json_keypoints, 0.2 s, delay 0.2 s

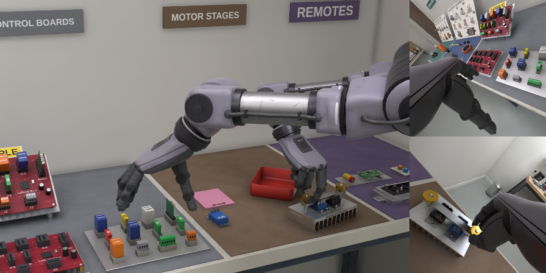R 358 -333 937, 1 0 -100, -78 62 -1, 17, tips 16 30 124, 22 62 126, 5 62 125, -12 43 56, -28 40 50. L 622 -17 1035, 0 0 -100, -100 0 0, 96, tips 15 12 123, 26 -105 124, 5 -106 125, -16 -106 122, -40 -102 103. Base. Camera 386 926 1483, 16 -94 -32, -99 -17 2
{"right": {"points": [356.3, -332.8, 1056.8, 372.3, -344.1, 937.0, 343.6, -321.2, 936.6], "thumb": [16.0, 30.3, 124.2], "index": [21.8, 62.0, 125.9], "middle": [5.0, 62.0, 124.9], "ring": [-11.8, 42.8, 56.0], "little": [-27.7, 40.1, 50.4]}, "left": {"points": [622.3, -17.1, 1155.3, 564.4, -17.0, 1035.3, 680.4, -16.9, 1035.3], "thumb": [15.0, 12.0, 123.1], "index": [25.9, -105.4, 124.4], "middle": [5.0, -106.2, 125.3], "ring": [-16.1, -106.3, 121.7], "little": [-39.7, -102.0, 103.2]}, "base": [0.0, 0.0, 0.000]}

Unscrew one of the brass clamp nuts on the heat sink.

{"right": {"points": [358.9, -330.9, 1059.4, 375.2, -341.4, 939.4, 342.0, -322.2, 939.4], "thumb": [15.9, 29.2, 124.2], "index": [21.8, 63.2, 125.9], "middle": [5.0, 62.3, 124.2], "ring": [-11.7, 42.9, 56.0], "little": [-27.5, 40.2, 50.4]}, "left": {"points": [622.6, -17.0, 1155.6, 564.5, -17.0, 1035.6, 680.5, -17.0, 1035.5]}, "base": [0.2, 0.2, 0.000]}
